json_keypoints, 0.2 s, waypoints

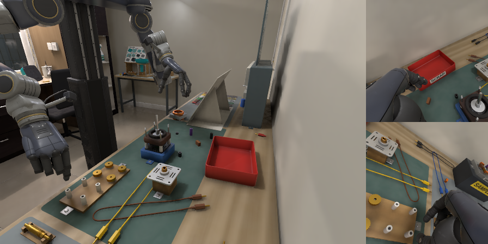R 381 -368 894, -1 0 -100, 100 -6 -1, 11, tips 15 28 124, 15 65 126, 6 43 74, -10 40 66, -21 40 59. L 396 65 1028, 6 -32 -94, -98 -17 -1, 96, tips 15 9 124, 21 -102 126, 4 -103 125, -12 -103 122, -28 -102 103. Base. Camera 855 -502 1202, -53 75 -39, 81 59 2
{"right": {"points": [381.2, -368.2, 1013.6, 365.2, -367.0, 893.7, 396.0, -369.0, 893.5], "thumb": [14.9, 28.4, 124.3], "index": [15.3, 65.4, 125.8], "middle": [5.9, 43.1, 73.8], "ring": [-9.8, 40.2, 66.1], "little": [-21.4, 39.8, 58.6]}, "left": {"points": [388.9, 103.7, 1140.9, 339.3, 54.8, 1027.2, 453.6, 75.1, 1027.9], "thumb": [15.0, 9.2, 123.9], "index": [21.0, -101.7, 125.6], "middle": [4.0, -103.1, 125.2], "ring": [-12.5, -102.9, 121.6], "little": [-28.1, -102.3, 103.2]}, "base": [0.0, 0.0, 0.000]}

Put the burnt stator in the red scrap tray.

{"right": {"points": [381.3, -368.3, 1013.2, 365.3, -367.2, 893.3, 395.9, -369.1, 893.1], "thumb": [14.9, 28.5, 124.3], "index": [15.0, 65.3, 125.8], "middle": [5.7, 43.2, 73.5], "ring": [-9.8, 40.2, 65.7], "little": [-21.4, 38.8, 59.6]}, "left": {"points": [395.7, 57.5, 1124.9, 348.4, 3.2, 1012.8, 462.2, 25.5, 1013.9], "thumb": [15.1, 9.5, 124.3], "index": [21.1, -103.1, 125.5], "middle": [4.0, -103.2, 125.3], "ring": [-12.5, -102.9, 121.5]}, "base": [0.1, -0.1, 0.000]}
